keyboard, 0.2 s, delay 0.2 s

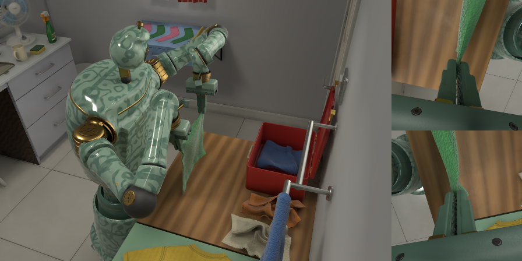R -88 769 908, 13 97 20, 93 -5 -36, 3. L -5 766 1116, -1 98 -18, -94 5 35, 4. Base. Camera 1026, -2 61 79, 100 4 0

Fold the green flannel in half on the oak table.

R> a3 r3 w1 L> a2 r2 w1 x1
